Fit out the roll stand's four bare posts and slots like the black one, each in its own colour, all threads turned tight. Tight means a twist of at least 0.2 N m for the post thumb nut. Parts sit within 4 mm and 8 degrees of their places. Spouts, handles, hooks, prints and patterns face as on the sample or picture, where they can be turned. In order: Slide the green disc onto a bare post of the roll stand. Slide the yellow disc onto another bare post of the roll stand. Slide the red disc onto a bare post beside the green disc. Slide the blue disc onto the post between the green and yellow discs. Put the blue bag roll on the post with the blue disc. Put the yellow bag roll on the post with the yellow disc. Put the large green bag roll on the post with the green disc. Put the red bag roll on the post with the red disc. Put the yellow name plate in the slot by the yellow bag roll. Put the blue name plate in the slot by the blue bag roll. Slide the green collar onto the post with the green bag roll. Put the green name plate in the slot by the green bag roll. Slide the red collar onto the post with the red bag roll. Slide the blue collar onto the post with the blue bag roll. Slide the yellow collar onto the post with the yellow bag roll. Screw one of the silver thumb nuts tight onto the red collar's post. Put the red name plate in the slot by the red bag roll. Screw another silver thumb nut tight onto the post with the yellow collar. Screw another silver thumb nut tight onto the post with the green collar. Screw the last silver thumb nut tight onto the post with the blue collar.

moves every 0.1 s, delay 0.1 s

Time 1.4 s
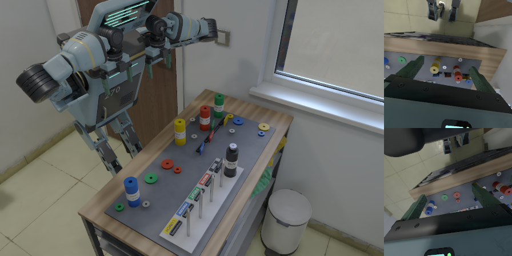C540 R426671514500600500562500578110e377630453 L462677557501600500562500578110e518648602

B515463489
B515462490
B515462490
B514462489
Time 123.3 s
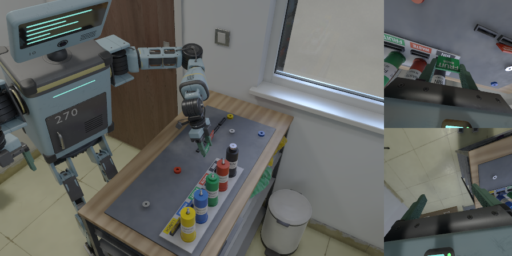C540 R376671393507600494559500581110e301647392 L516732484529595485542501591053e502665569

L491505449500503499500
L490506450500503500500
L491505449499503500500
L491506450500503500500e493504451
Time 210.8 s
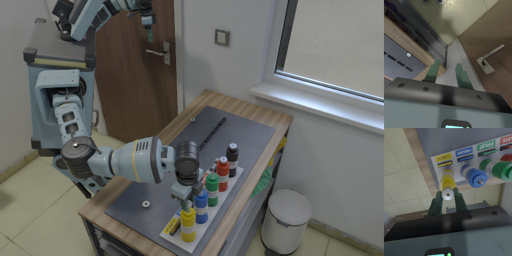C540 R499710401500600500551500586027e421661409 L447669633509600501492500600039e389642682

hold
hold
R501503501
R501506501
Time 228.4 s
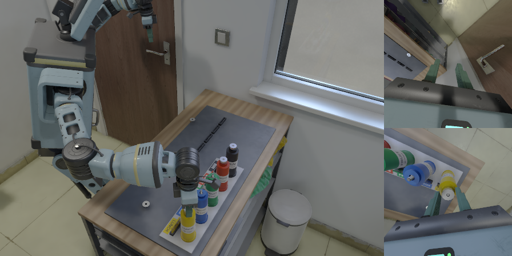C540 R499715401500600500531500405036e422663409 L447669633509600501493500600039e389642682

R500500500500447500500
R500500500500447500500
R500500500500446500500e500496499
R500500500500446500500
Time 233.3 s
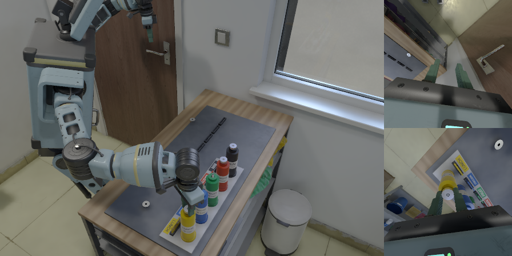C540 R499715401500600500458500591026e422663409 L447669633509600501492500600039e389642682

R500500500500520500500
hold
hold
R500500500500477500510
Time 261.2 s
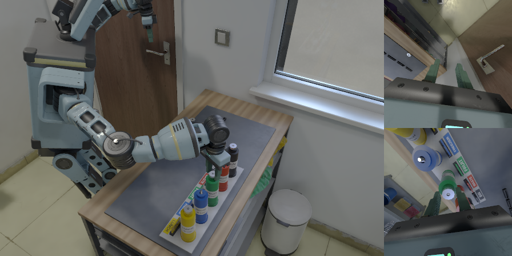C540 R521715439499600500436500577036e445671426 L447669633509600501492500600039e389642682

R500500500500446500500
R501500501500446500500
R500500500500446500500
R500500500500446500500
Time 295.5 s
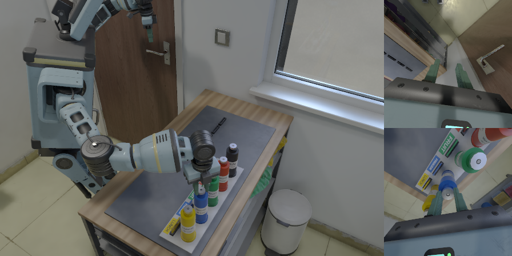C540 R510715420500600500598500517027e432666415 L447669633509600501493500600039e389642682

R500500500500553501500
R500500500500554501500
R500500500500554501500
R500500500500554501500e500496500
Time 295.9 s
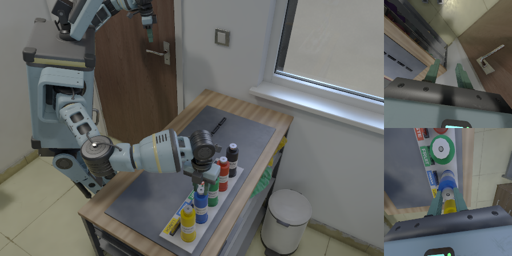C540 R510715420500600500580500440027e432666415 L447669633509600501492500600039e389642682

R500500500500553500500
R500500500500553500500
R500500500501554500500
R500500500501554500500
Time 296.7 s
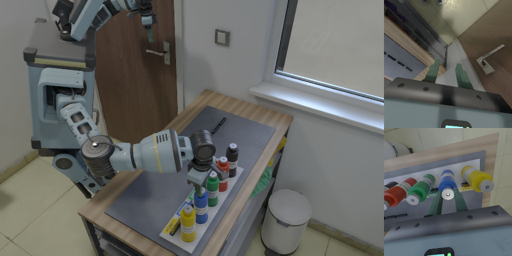C540 R510715420500600500443500418027e433666415 L447669633509600501493500600039e389642682

R500500500500554500500
R500500500500554500500
R500500500500554500500
R500500500500554500500
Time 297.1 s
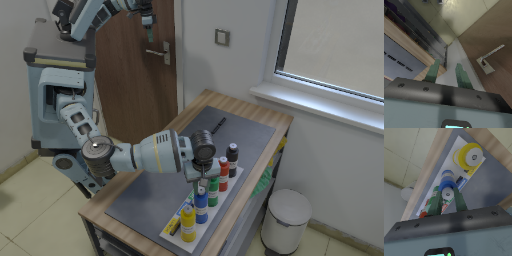C540 R510715420499600500400499495027e433666415 L447669633509600501492500600039e389642682

R500500500500554500500
R500500500500553500500e500497500
R500500500500554500500
R500500500500547500510
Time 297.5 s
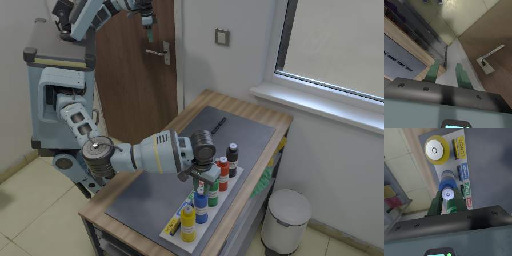C540 R510715420499600500428499570027e433666415 L447669633509600501493500600039e389642682

R500500500500508500509
R500500500500467500500
R500500500500450500500
R500500500500447500500
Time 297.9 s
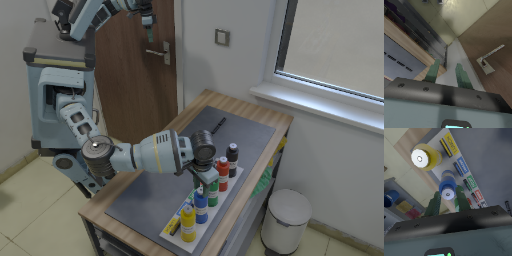C540 R510715420499600500424499565036e433666415 L447669633509600501492500600039e389642682

R500500500500446499500
R500500500500446499500
R500500500500447500500
R500500500500446500500
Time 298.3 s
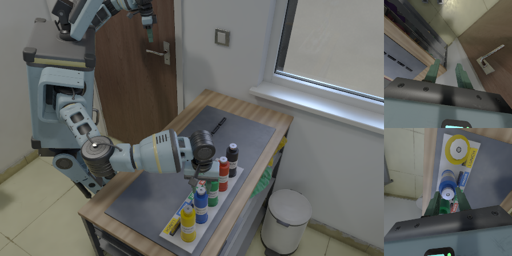C540 R510715420500600500401500490036e433666415 L447669633509600501493500600039e389642682

R500500500500446500500
R500500500500446500500
R500500500500446500500e501496500
R500500500500446500500
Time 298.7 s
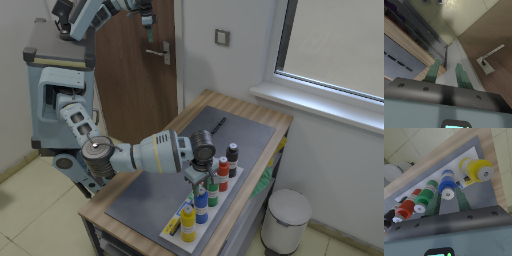C540 R510715420499600500432500427036e433667415 L447669633509600501493500600039e389642682

R500500500500447500500
R500501500500446500500
R500500500500446500500
R500500500500447500500
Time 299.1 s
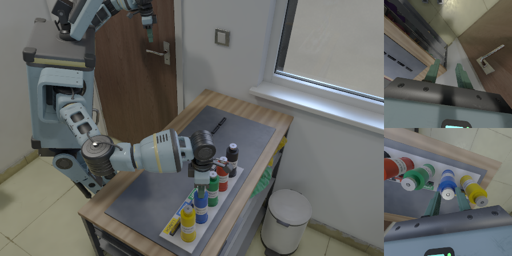C540 R510715420499600500517500401036e433666415 L447669633509600501493500600039e389642682

R500500500500447500500
R500500500500446500500
R500500500500446500500
R500500500501446500500
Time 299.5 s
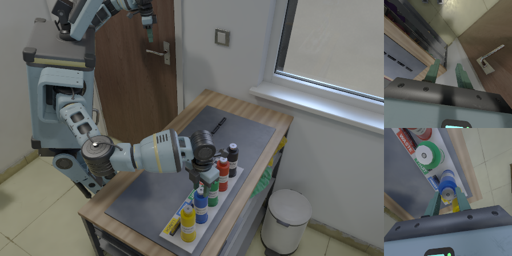C540 R510715420499600500583500445036e433666415 L447669633509600501492500600039e389642682

R500499500501446500500
R500500500500446500500
R500500500500446500500
R500500500500447500500e499496499
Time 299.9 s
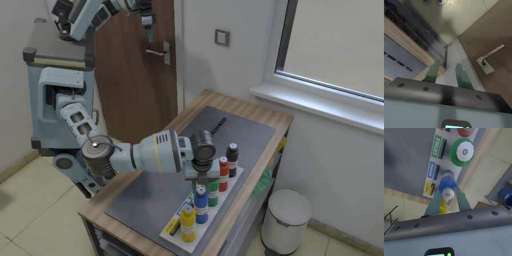C540 R510715420499600500599500514036e433666415 L447669633509600501493500600039e389642682

R500500500500447500500
R500500500500446500500
R500499500500446500500
R500500500500451500500
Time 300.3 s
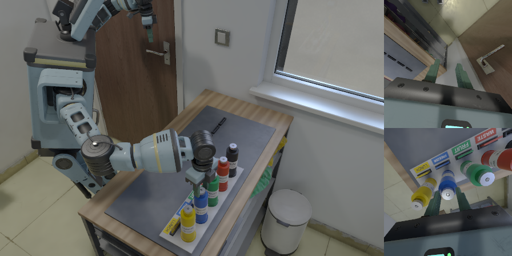C540 R510715420500600500558500582036e433665415 L447669633509600501493500600039e389642682

R500500501500469500500
R500500500500489500500
hold
hold
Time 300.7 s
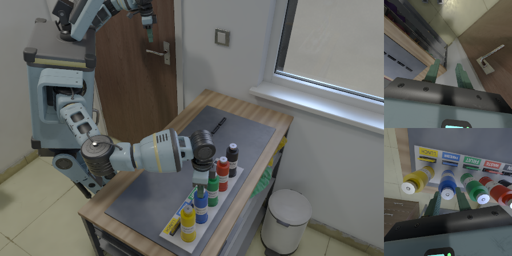C540 R510715420500600500513500599036e433665415 L447669633509600501493500600039e389642682

R500501500500523500481
R500501500500546500500
R500500500500554500500
R500500500500555500500
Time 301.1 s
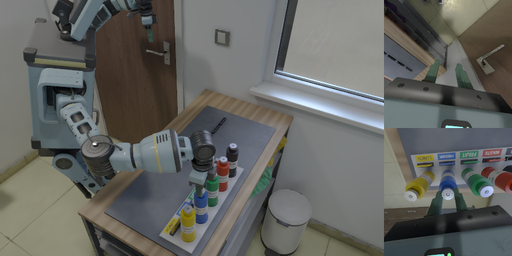C540 R510715420500600500555500584027e433666415 L447669633509600501492500600039e389642682

R500500500500555500500
R500500500500555500500
R500500500500555500500
R500500500500554500500e500497500
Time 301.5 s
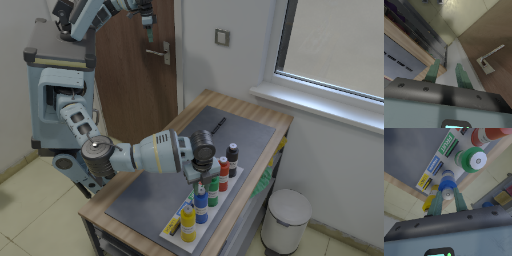C540 R510715420500600500599500516027e433666415 L447669633509600501492500600039e389642682

R500500500500554500500
R500500500500555500500
R500500500500555500500
R500500500500555500500
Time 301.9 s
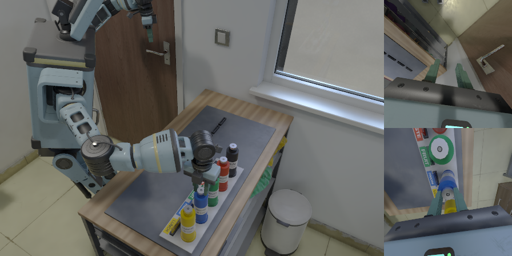C540 R510715420500600500578500437027e433666415 L447669633509600501492500600039e389642682

R500500500500554500500
R500500500500555500500
R500500500500555500500
R500500500500554500500
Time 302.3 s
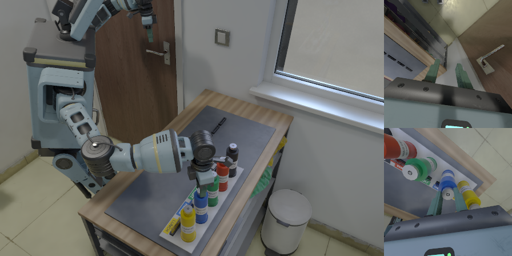C540 R510715420500600500506500400027e433666415 L447669633509600501492500600039e389642682

R500500500500555500500
R500500500500555500500e500497500
R500500500500554500500
R500500500500553500500
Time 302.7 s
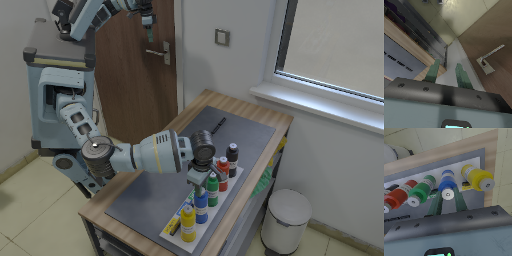C540 R510715420500600500438500421027e433666415 L447669632509600501493500600039e389642682

R500500500500546500500
R500500500500539500500
R500500500500535500500
R500500500500534500500
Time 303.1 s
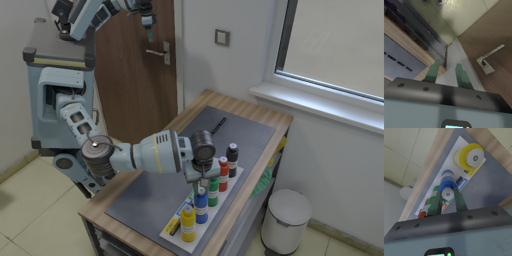C540 R510715420500600500401500486027e433666415 L447669633509600501492500600039e389642682

R500500500500534500500
R500500500500535500500
R500500500500535500500
R500500500500534500500
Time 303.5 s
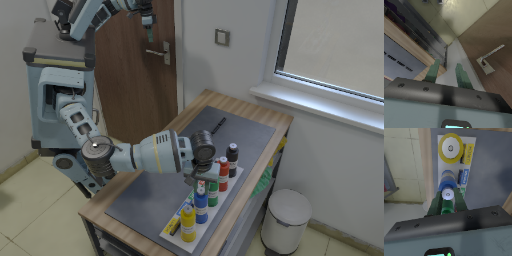C540 R510715420500600500407500538027e433666415 L447669633509600501493500600039e389642682

R500500500500534500500
R500500500500534500500
R500500500500534500500
R500500500500532500500
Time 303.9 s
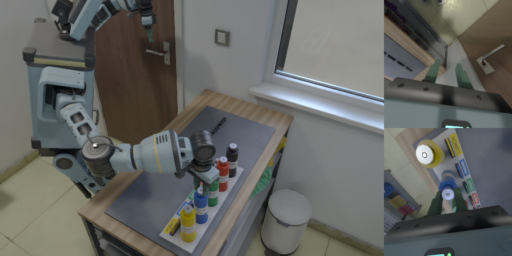C540 R510715420500600500438500579027e433667415 L447669633509600501493500600039e389642682

R500500500500520500500
hold
hold
R500500500500477500510
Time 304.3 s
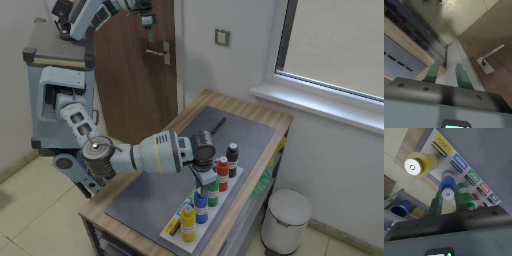C540 R510715420500600500459500591027e433667415 L447669633509600501493500600039e389642682

R500500500500455500509e500496499
R500500500500447500500
R500499500500446500500
R500499500500446500500
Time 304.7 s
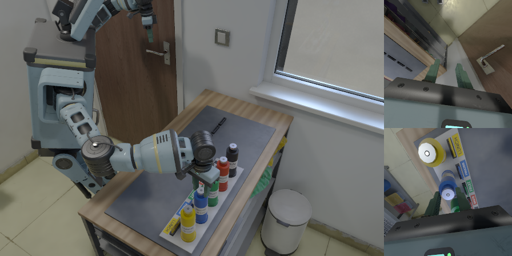C540 R510715420500600500413500549036e433666415 L447669633509600501493500600039e389642682

R500501500500446500500
R500501500500446500500
R500500500500447500500
R500499501500446500500
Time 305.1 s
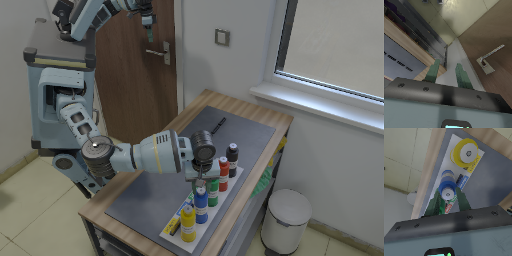C540 R510715420499600500405500470036e433666415 L447669633509600501493500600039e389642682

R500500500500446500500
R500500500500446500500
R500500500500447500500
R500500500500447500500
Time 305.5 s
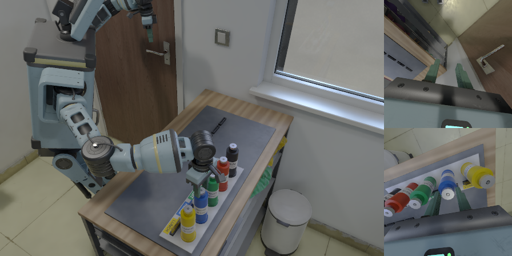C540 R510715420499600500457500410036e433666415 L447669633509600501492500600039e389642682

R500500500500446500500e500496500
R500500500500446500500
R500500500501446500500
R500502500500447500500
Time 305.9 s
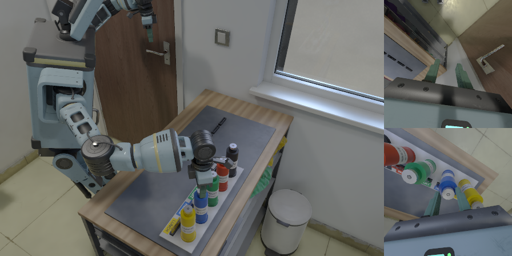C540 R510715420500600500537500407036e433666415 L447669633509600501492500600039e389642682

R500500500500447500500
R500499500500446500500
R500500500500446500500
R500500500500446500500
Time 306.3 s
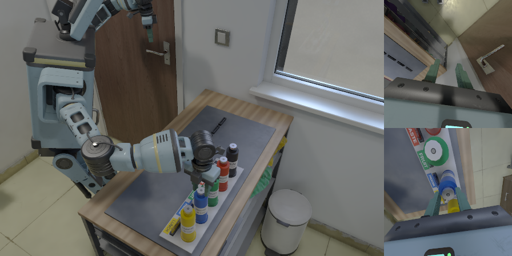C540 R510715420500600500593500463036e433666415 L447669633509600501492500600039e389642682

R500500500500446500500
R500500500500446500500
R500500500500446500500
R500500500500446500500
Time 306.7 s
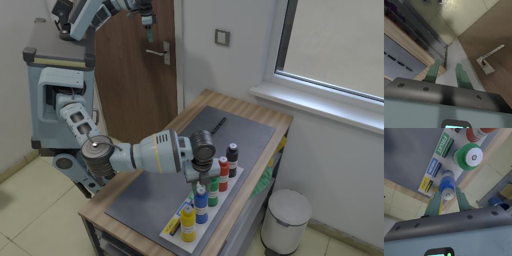C540 R510715420500600500594500533036e432666415 L447669633509600501493500600039e389642682

R500500500500447500500
R500500500500447500500e499496499
R500500500500452500481
R500499500500485500500
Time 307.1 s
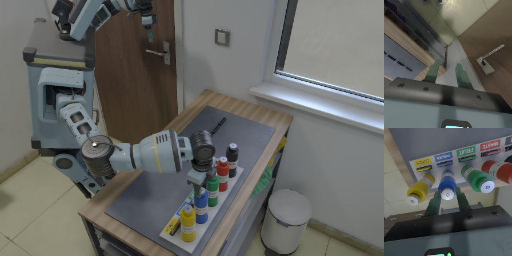C540 R510715420500600500532500595036e432665415 L447670633509600501492500600039e389643682

R500499500500519500500
R500500500500535500500
R500500500500538500500
R500500500500538500500
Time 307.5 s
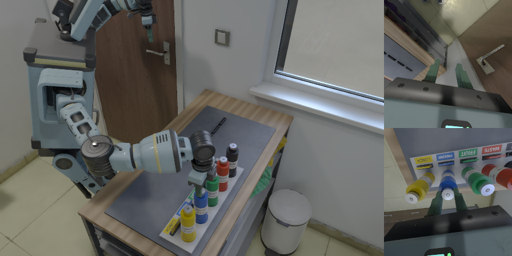C540 R510715420500600500556500583027e432665415 L447669632509600501493500600039e389642682

R500500500500537500500
R500500500500537500500
R500500500500538500500
R500500500500538500500
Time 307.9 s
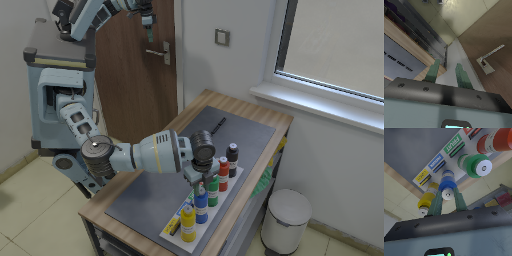C540 R510715420500600500592500540027e433666415 L447669633509600501492500600039e389642682

R500500500500538500500
R500500500500537500500
R500500500500537500500
R500500500500538500500
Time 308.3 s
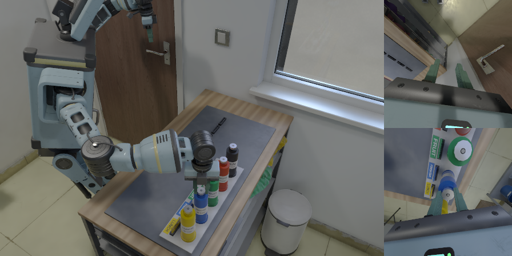C540 R510715420500600500600500491027e433666415 L447669633509600501492500600039e389642682

R500500500500538500500
R500500500500538500500
R500500500500538500500e499497500
R500500500500538500500
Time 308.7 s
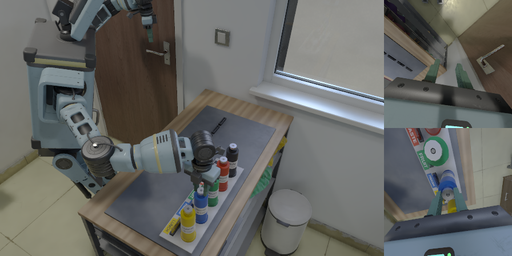C540 R510715420500600500575500433027e433666415 L447669632509600501492500600039e389642682

R500500500500537500500
R500500500500492500500 L500500500
hold
hold
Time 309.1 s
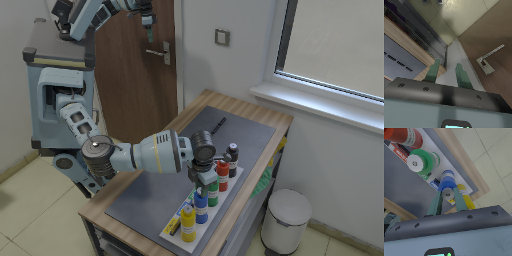C540 R510715420500600500564500423027e433666415 L447669633509600501493500600039e389642682

hold
hold
R500500500500512500500
R500500500500522500500
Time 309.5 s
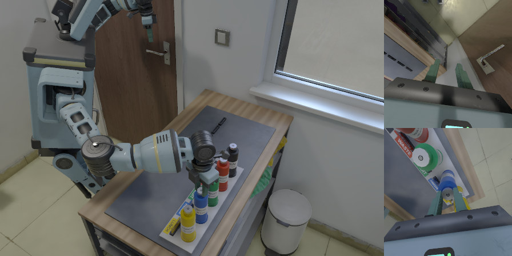C540 R510715420500600500560500420026e433666415 L447669632509600501492500600039e389642682

R500500500500519500500
hold
hold
R500500500500504500513
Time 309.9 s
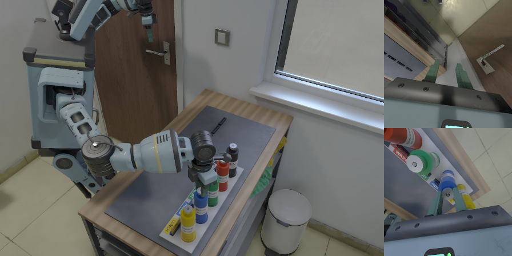C540 R510715420500600500549500413026e433666415 L447669632509600501493500600039e389642682

hold
hold
hold
R500500500500497500500
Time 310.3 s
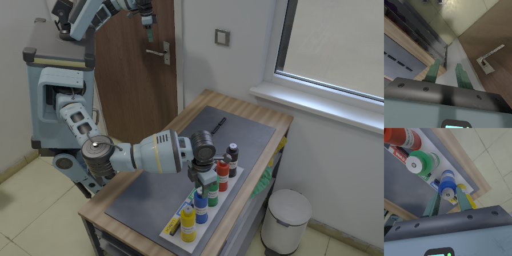C540 R510715420500600500547500411039e433666415 L447669632509600501493500600039e389642682

R500499500500477500500
R500498500500456500500
R500498500500447500500
R500498500500446500500
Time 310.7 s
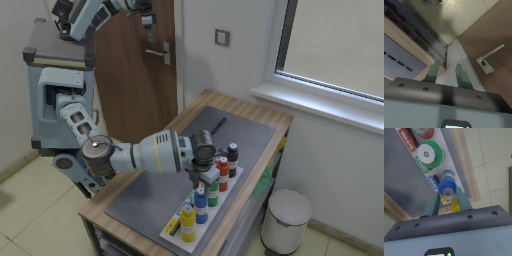C540 R510715420500600500580500440039e433666415 L447669632509600501493500600039e389642682

R500498500500446500500
R500497500500449500500
R500493500500467500500
R500488500499485500540
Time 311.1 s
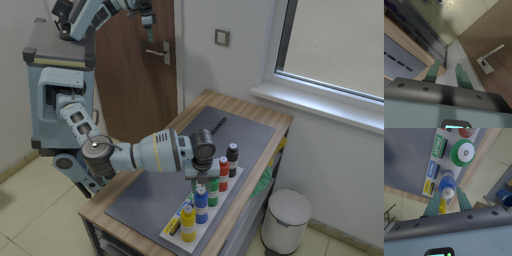C540 R510713420500600500599500515039e433666415 L447669632509600501492500600039e389642682

R498486501497489499540
R496487502496486497537
R492486503496484497500
R489485505496483497500
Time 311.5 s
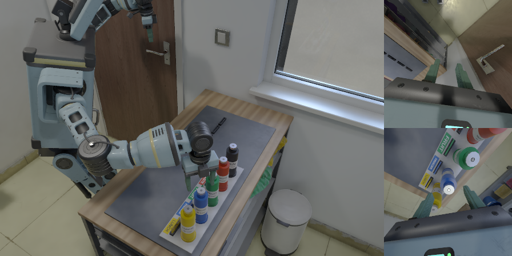C540 R508707421504600495594498535080e430664413 L447669633509600501493500600039e389642682

R485485508496482497500
R483485509496482497500
R483486508496483497500
R485487508495483497500
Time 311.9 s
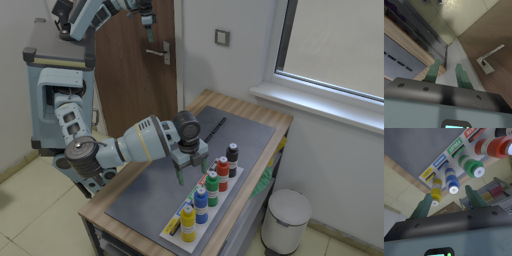C540 R501700424511599491580497560080e422661409 L447669633509600501493500600039e389642682

R486488508495482497500
R485488508496482497500
R486489508496484498500
R487490507496485498500
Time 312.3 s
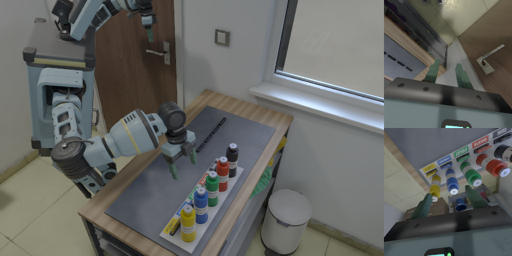C540 R495695428518597487562499579080e415659406 L447669632509600501493500600039e389642682

R491493505498488498500
R494495503499493499500
R497498502499497500500
hold
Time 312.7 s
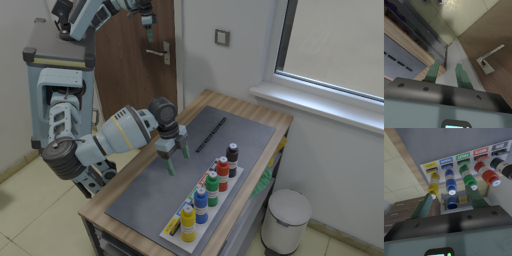C540 R492692430522597487551500586080e411658405 L447669632509600501493500600039e389642682

R500500500
hold
hold
hold
